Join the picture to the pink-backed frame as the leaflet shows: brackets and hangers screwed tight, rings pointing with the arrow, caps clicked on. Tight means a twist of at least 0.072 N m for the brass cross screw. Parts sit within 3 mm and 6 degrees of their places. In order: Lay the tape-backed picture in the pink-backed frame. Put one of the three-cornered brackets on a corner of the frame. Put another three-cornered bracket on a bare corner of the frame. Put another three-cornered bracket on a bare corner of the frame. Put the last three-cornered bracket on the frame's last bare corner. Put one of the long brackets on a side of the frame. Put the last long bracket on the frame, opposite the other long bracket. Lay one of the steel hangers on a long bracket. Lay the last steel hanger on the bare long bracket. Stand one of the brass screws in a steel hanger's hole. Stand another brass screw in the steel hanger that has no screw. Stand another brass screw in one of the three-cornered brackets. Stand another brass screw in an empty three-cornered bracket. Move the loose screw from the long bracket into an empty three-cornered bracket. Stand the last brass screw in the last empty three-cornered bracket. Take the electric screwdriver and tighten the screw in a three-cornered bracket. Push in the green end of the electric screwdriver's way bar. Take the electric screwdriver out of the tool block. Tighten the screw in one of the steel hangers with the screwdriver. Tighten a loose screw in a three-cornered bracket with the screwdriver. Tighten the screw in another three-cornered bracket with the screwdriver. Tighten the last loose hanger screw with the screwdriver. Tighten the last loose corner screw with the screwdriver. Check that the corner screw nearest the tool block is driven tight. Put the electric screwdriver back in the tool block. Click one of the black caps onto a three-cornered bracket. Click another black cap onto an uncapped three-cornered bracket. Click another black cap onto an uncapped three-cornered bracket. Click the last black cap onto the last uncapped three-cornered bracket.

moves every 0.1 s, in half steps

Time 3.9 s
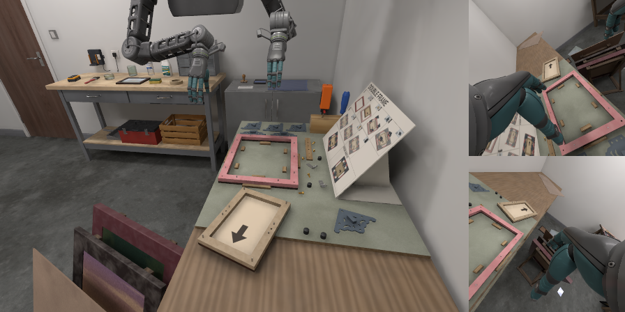C531 R467572488500600501480501402096t515488623i521606624m504606625r487607622e388537548 L535562492500600501521499598096t515512623i521394624m504394625r487393622e564528601

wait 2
Li501500500r500511501
Li502500500m501500500r500542494
Li502500500m502500500r502563467
Lr503550448
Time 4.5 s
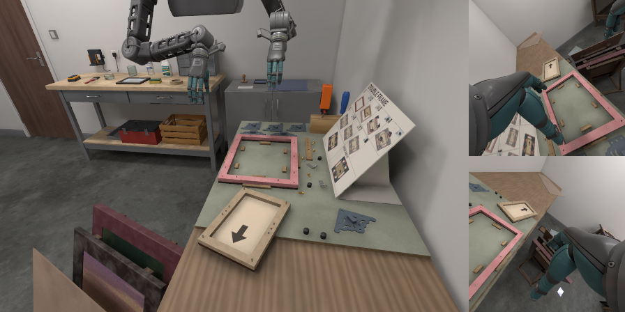C531 R467572488500600501480501402096t515488623i521606624m504606625r487607622e388537548 L535562492500600500521500598096t515512623i523395624m505394625r488438613e564528601

Lr502522456
Lr501502478
Lr500500492
hold
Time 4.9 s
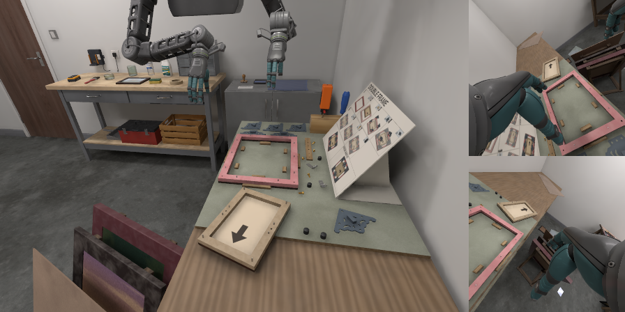C531 R467572488500600501480501402096t515488623i521606624m504606625r487607622e388537548 L535562492500600500521500598096t515512623i523394624m506394625r490460568e564528601

hold
Ri501500500r500489501
Ri502500500m501500500r500458494
Ri502500500m502500500r502437467
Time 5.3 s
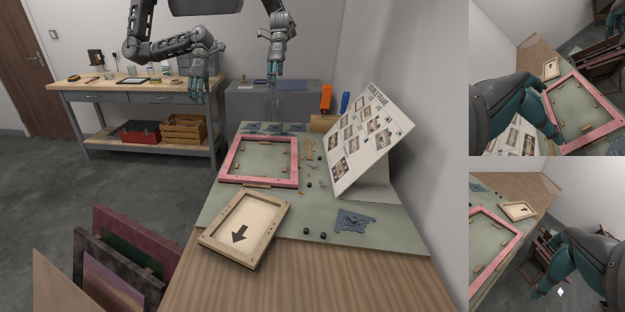C531 R467572488500600501480501402096t515488623i523605624m505606625r487576620e388537548 L535562492500600500521500598096t515512623i523394624m506394625r490460566e564528601

Rm502500500r503450448
Rr502479458
Rr501496480
Rr500499493
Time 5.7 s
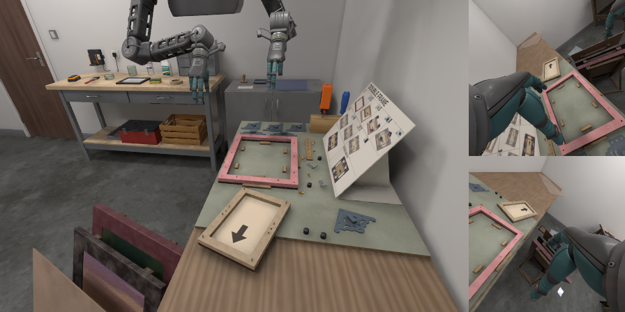C531 R467572488500600501480501402096t515488623i523606624m506606625r490540571e388537548 L535562492500600500521500598096t515512623i523394624m506394625r490460566e564528601

Rr500500495
Rr500501496 B501500502
B504500508
B509500516
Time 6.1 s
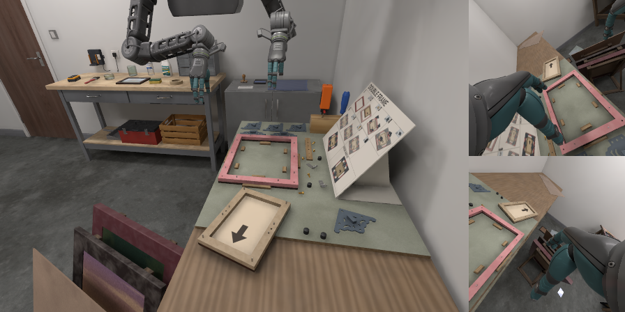C531 R468573487500600501482501402096t515488623i523606624m506606625r490540566e388537547 L536562492500600501519499598096t515512623i523394624m506394625r490460566e564528601

B514500525
B519500533
B524499540
B528498547
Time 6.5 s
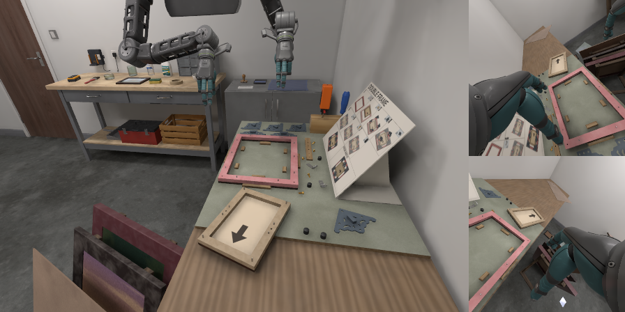C531 R476573480500600501491501400096t515488623i523606624m506606625r490540566e390537533 L543562491500600500509500600096t515512623i523394624m506394625r490460566e561528603

B533497555
B537495561
B541492567
B545490572
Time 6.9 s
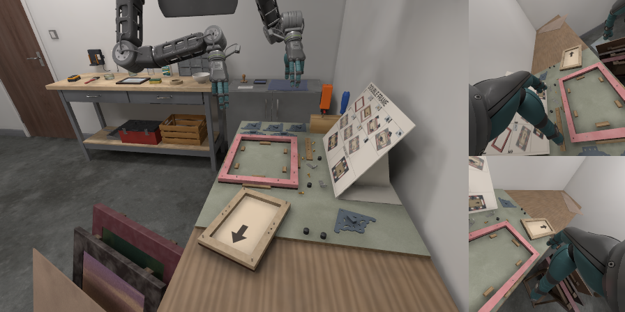C531 R489573467499600500510500400096t515488623i523606624m506606625r490540566e396537506 L554562491500600500491500600096t515512623i523394624m506394625r490460566e551528604

B549487577
B551483580
B552479583
B553475585
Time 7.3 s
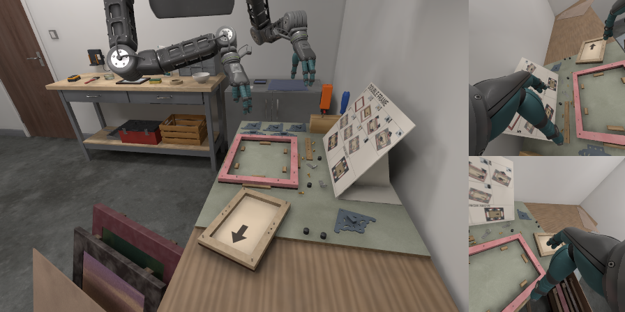C531 R506573454499600500532501405096t515488623i523606624m506606625r490540566e406537471 L563562492500600500468500595096t515512623i523394624m506394625r490460566e535528601

B553471587
B552468587
B549465587
B546462586
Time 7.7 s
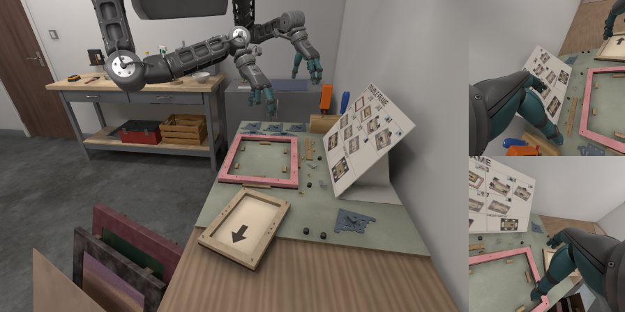C531 R520572444499600500555500417096t515488623i523606624m506606625r490540566e420537435 L566562495500600500446500584096t515512623i523394624m506394625r490460566e513528594

B542461584
B538460581
B533460578
B529461574
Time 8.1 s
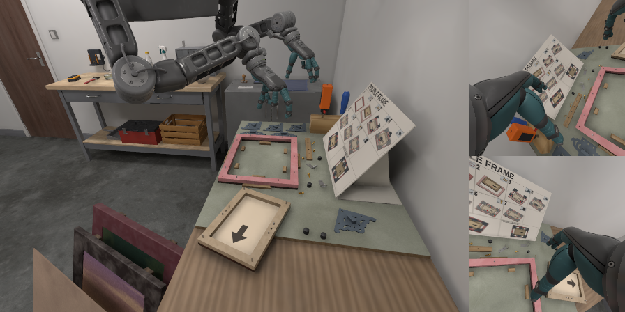C531 R530573439499600500573501432096t515488623i523606624m506606625r490540566e435537407 L562562499500600500428500569096t515512623i523394624m506394625r490460566e488528583

B525463569
B521465563
B516469557
B513472551
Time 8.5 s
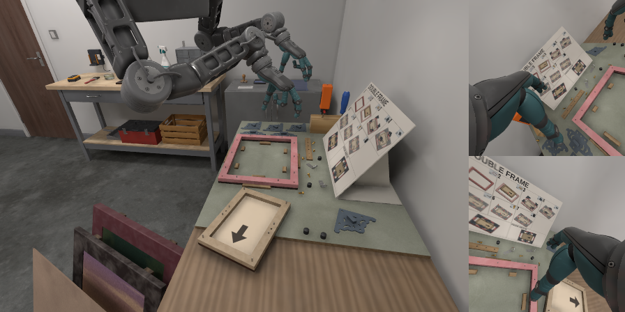C531 R534572439499600500584500446096t515488623i523606624m506606625r490540566e448537389 L555562504500600500417500555096t515512623i523394624m506394625r490460566e467528572

B510476544
B507480536
B505485528
B504490520
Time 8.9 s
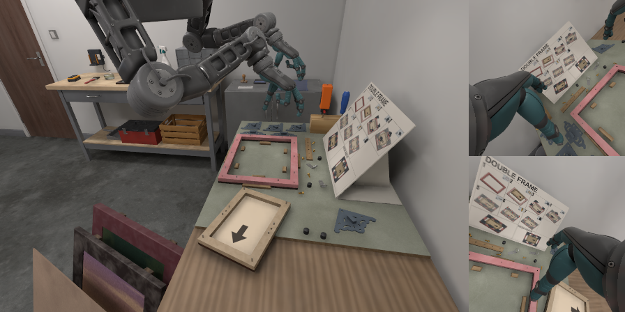C531 R536573440499600500589501454096t515488623i523606624m506606625r490540566e456537381 L550562507500600500412500547096t515512623i523394624m506394625r490460566e454528565

B502494512
hold
hold
hold
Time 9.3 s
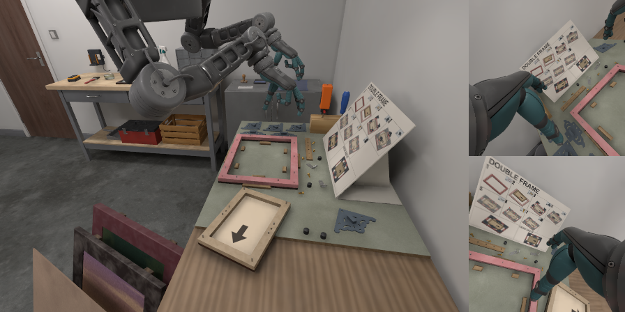C531 R536572440499600500590501455096t515488623i523606624m506606625r490540566e457537380 L550562507500600500411500545096t515512623i523394624m506394625r490460566e452528563

hold
hold
R486508478500494500500t500509501i500488501m500491500 L494510474500506500500t500491501i500512501m500509500
R471516454500488500500t500512501i500485501m500488500 L488520446500512500500t500488501i500515501m500512500
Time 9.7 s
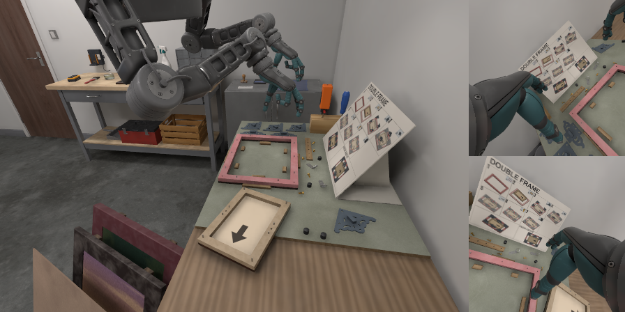C531 R534573438499600500591500458091t515493624i523598626m506601625r490540566e456537378 L549563504499600500412499548091t515507624i523402626m506399625r490460566e453528563

R457524432500478500500t500514501i500487500m500488500 L482528420500522500500t500486501i501513500m500512500
R455526428500468500500t500512500i501489500m500488500e433474406 L483530411500530500500t500488500i501511500m500512500
R452528424500464500500t500513500i501488500m500488500e430460400 L482532408500536500500t500487500i500512500m500512500
R452528421500462500500t500512500i500488500m500488500 L481536407500538500500t500488500i500512500m500512500
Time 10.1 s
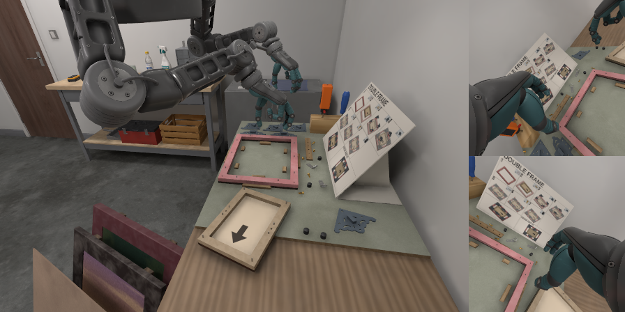C531 R525579422500600500598500479059t515509624i524582625m506585625r490540566e443532360 L545570486500600501425499566059t515491624i524418625m506415625r490460566e460533561

R450528425500462500500t500511500i500495500m500488500 L480536409500540500500t500489500i500505500m500512500
R451530426500460500500t500503500i500496500m500495500 L480534409500540500500t500497500i500504500m500505500
R453530427502460501500t500502500m500496500 L480534409497540501500t500498500m500504500
R452530424502462501500 L480536409497538501500
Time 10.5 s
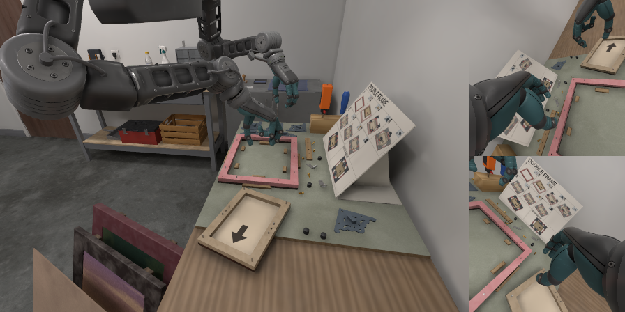C531 R515585407500600500600501507046t515516624i524576625m506577625r490540566e428520344 L541577467500600500446500584046t515484624i524424625m506423625r490460566e472537557

R452530424500462500500t501512498i499494499m500493498r500500498e448426445 L481536410500538500500t501488498i499506499m500507498r500499498e552526458
R452532424500462500500t500504500i500497500m500498500r500500499 L481536410500540500500t500496500i500503500m500502500r500500499e553526451
R455534424502462501500t501512498i499494499m500494499r500500498 L481536410500540500500t501488498i500506499m500506499r500500498
R453536427502462501500t499496501i500503501m500503501r500500501 L481538410499538502500t499504501i501497501m500497501r500500501
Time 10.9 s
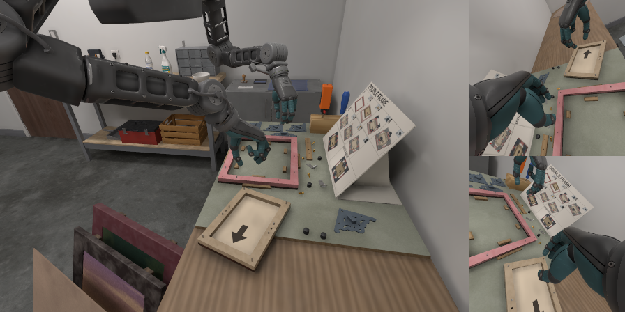C531 R504592391499600500594501534031t516525623i523571625m506571625r490540564e418505334 L537585448500600501472499596031t516475623i523429625m506429625r490460565e483542548

R452536429500460500500 L481540410499538502500
R455534431500462500500t499493501 L481538414500538500500
R466528443500470500500i500501500 L484530431498532499500t500503500i500499500
R475520459502478501500 L490522450498522499500
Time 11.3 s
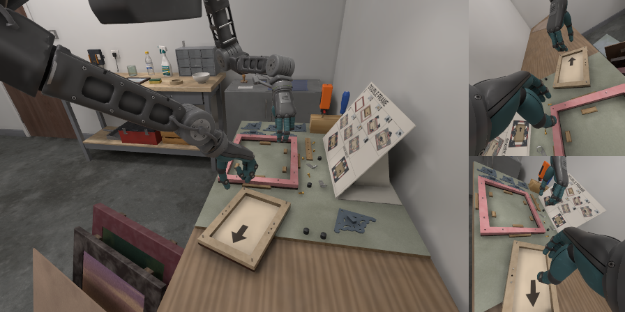C531 R496598378500600500583500555041t515519624i523575626m506575625r490540566e416494329 L533593432500600501496499600041t515481624i524425626m506425625r490460566e493545536

R479518471502482501500 L491518463499518502500
R480518469500484500500 L491518463500516500500
R481518468500484500500 L493518461500516500500
R481520468499482502500 L491520460500518500500
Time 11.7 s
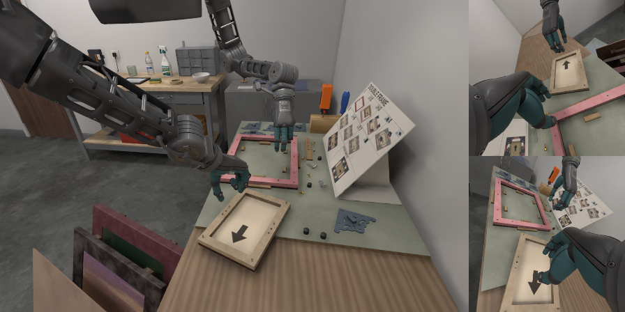C531 R492602371500600500576500565041t515519624i523575626m506576625r490540566e420488327 L532597424500600501508499600042t515482624i524425626m506425625r490460566e498546529

R481520468500482500500 L493520461500518500500
R477522470500480500500 L493520461500518500500
R475524466500480500500 L489524456499520502500
R473536455500474500500 L487532441500528500500e542488442
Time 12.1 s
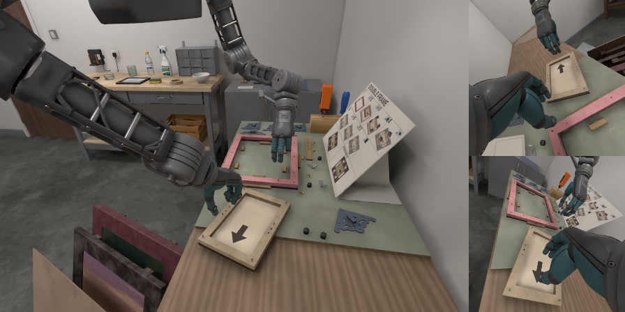C531 R487607364500600500566500575041t515519624i523575626m506576625r490540566e416491328 L530601415500600500523500597042t515482624i524425626m506425625r490460566e502545520

R467550446500468500500 L485544427500534500500e548482422
R469554453500472500500 L486554421500536500500
R478548465500480500500 L485558427500534500500
R488530482 L487556441500528500500
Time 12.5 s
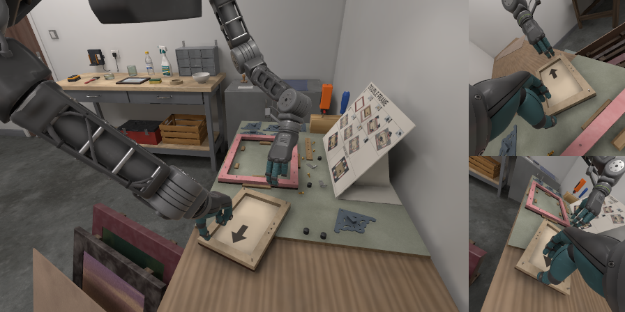C531 R481617356500600500552500585041t515519624i523575626m506576625r490540566e417498331 L526613399500600501546499589042t515482624i524425626m506425625r490460566e510541502

R496512495500496500500 L492550458498520499500
L495530479e509486462
L496512495500502500500
hold
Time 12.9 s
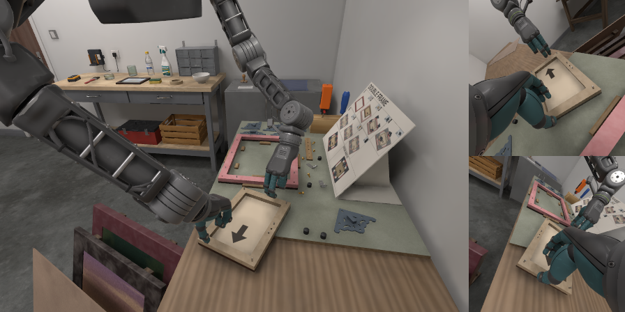C531 R482618356500600500551500586041t515519624i523575626m506576625r490540566e417499331 L526618395500600501552500586042t515482624i524425626m506425625r490460566e512538492

hold
hold
hold
R500502500
R499512497 L500512500e505496496
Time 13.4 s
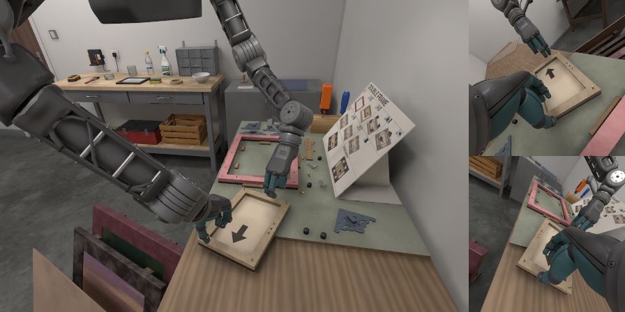C531 R481618355500600500551500586041t515519624i523575626m506576625r490540566e417499331 L525618395500600500551500586042t515482624i524425626m506425625r490460566e511538492

R499522497 L498524499499500502500e511492491
R502532497 L498532499e513488485
R504534498 L499534497499498502500e509488480
R501532498 L498532499e505490479
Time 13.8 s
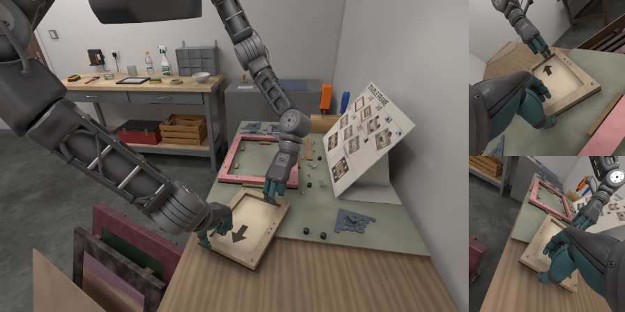C531 R482624355500600501551500586041t515519624i523575626m506576625r490540566e419504333 L525625395499600500551501586042t515482624i524425626m506425625r490460566e514536489

R500526500 L500526500e503490481
R500522500 L500522500e501492484
R500516500 L501516498e502494487
R500508500 Le500496493
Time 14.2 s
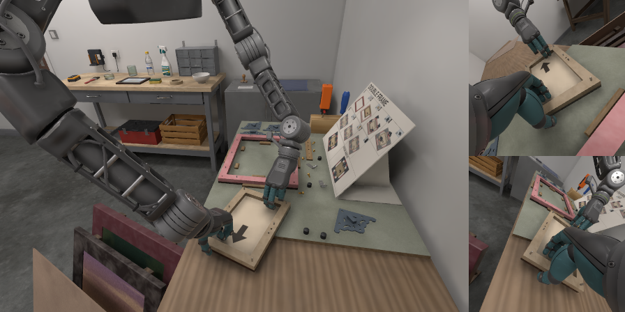C531 R482629355500600500551500586041t515519624i523575626m506576625r490540566e421507335 L525629395499600500551501586042t515482624i524425626m506425625r490460566e514534485

hold
hold
L499502502
hold
hold
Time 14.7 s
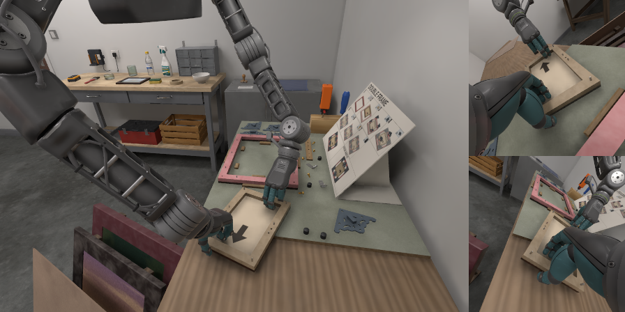C531 R482629355500600500551500586041t515519624i523575626m506576625r490540566e421508335 L525629395499600500551501586042t515482624i524425626m506425625r490460566e514534485

hold
Rt500506500i500494500m500495500 Lt500495500i500506500m500505500
hold
Ri500494500m500495500 Lt500495500i500506500m500505500
Rt500505500i500494500m500495500 Lt500496500i500507500m500505500
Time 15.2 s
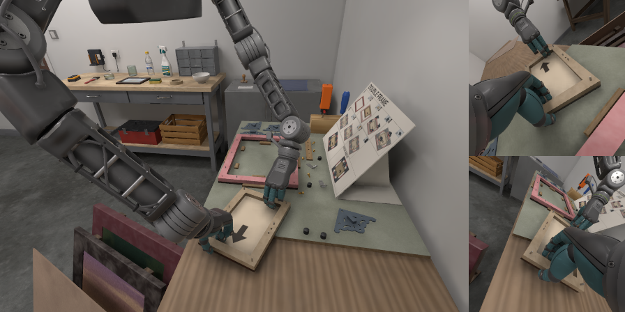C531 R482629355500600500551500586030t515524624i523568626m506570625r490540566e421508335 L525629395499600500551501586031t515476624i524431626m506430625r490460566e514534485

Rt500504500i500494500m500495500 Lt500496500i500506500m500505500
Rt500504500i500494500m500495500 Lt500496500i500507500m500505500
Rt500505500i500493500m500495500 Lt500496500i500507500m501505500
Rt500505500i500499499m500495500 Lt500496500i500502499m501505500
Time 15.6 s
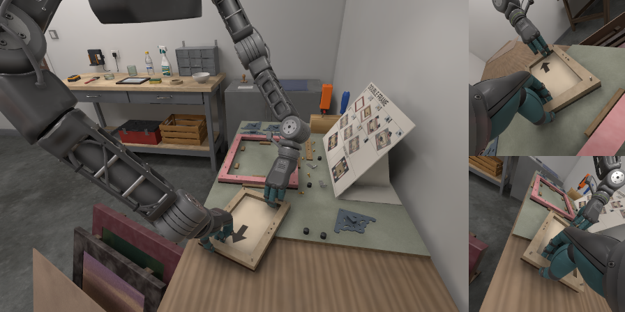C531 R482629355500600500551500586019t515529625i524563627m506564626r490540566e421508335 L525629395499600500550501586020t515472624i525437627m506436626r490460566e514534485

Rt500505500m500495500 Lt500496500i499501499m500505500
Rt501505498i499493498m500497498 Lt500497499i499506498m500502499
Rt501511496i499489498m500494497r500500497 Lt501492498i499510498m499504498r500500498
Rt502516494i498487497m500491496 Lt501485495i498513497m499507496r500500497
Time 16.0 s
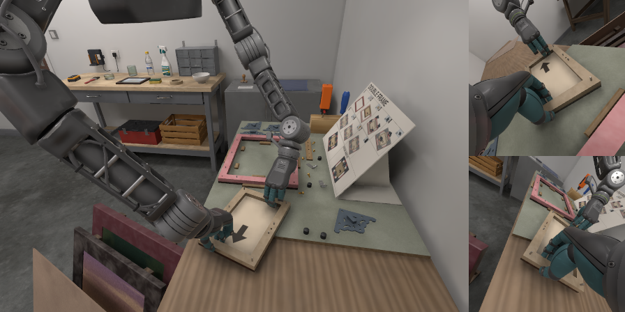C531 R482629355500600500551500586017t515530624i524563626m506563625r490540564e421508335 L525629395499600500551501586018t515471624i525438626m506437625r490460565e514534485

Rr500500497 Lt501484495m499508496
Rm499492497r500500497 Lr500500497
Li498512496r500500497
Rr500500497
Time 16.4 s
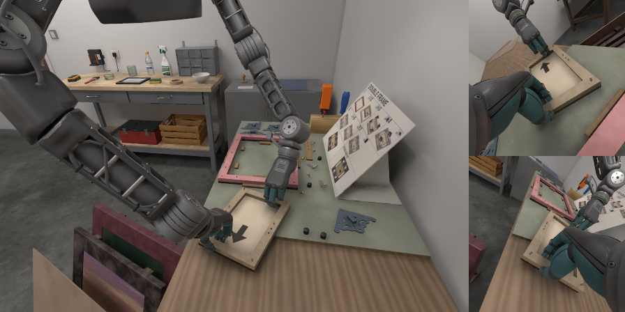C531 R482629355500600500551500586017t515531624i523562626m506563625r490540561e421508335 L525629395498600500550501586017t515470624i524438626m506438625r490459561e514534485

Lr500499497
R499494497r500501497 L503494502
R498484499 L503484502
R500470500 L505468503r500499497e526500530
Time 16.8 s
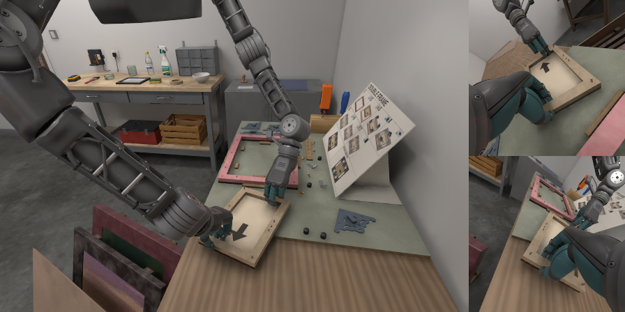C531 R482627355500600501551500586017t515531624i523562626m506563625r490541557e421507335 L525627395498600500550501586017t515470624i524439626m506438625r490458558e514534486

R499456502i499488496r500501498 L504456505501500498500e535498541
R505454513500498500500 L506454519501498498500e534502557
R509462530500496500500 L508460542500496500500e527508574
R516476554500494500500 L511474570500494500500e518512592
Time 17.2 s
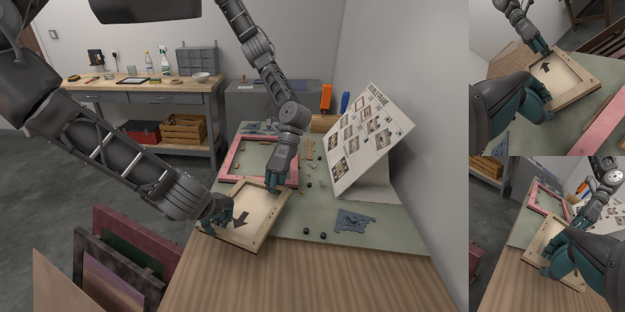C531 R484618360500600501550499587017t515531624i524562626m506563625r490542556e419501332 L526618400499600500549501587017t515470624i524438626m506438625r490458556e521535497

R523488573500492500500 L513488591500492500500e507514604
R525496585499490502500 L515498602502490501500
R527498588499488502500 L516500605502490501500
R528498587500488500500 L517498603501490498500
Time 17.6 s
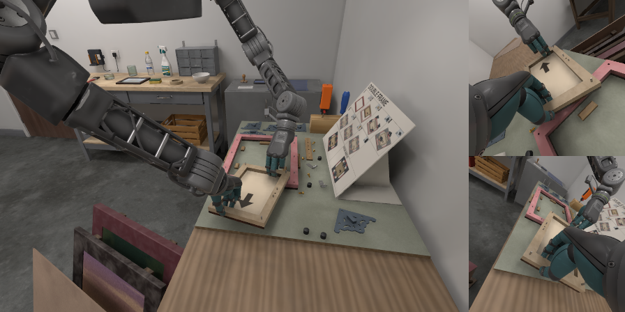C531 R489617377500600500543500590017t515531624i524562626m506563625r490542556e425502332 L528618421499600500543501590017t515470624i524438626m506438625r490458556e522537519

R526498586500490500500 L516498605501490498500
R527500588500490500500e558510510 L515500607500490500500
R527500588500490500500e568510514 L516500605500490500500
R527498588500488500500 L517498603500490500500
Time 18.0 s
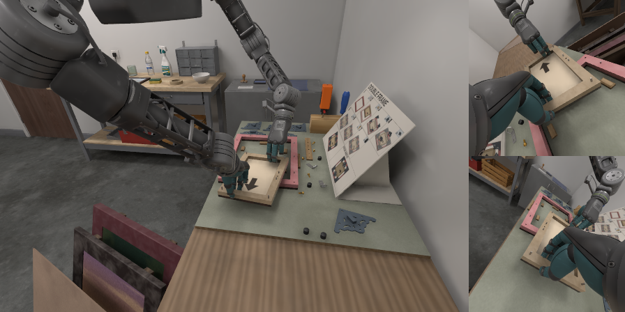C531 R495618395500600500537500593017t515531624i524562626m506563625r490542556e437505335 L531617442500600500536501593017t515470624i524438626m506438625r490458556e520534539

R527498588499488502500 L514498604502490501500
R529500590499490502500 L516500605502490501500
R529500590500490500500e571512534 L516500605501490498500
R527498588500490500500e569512537 L514498604500488500500
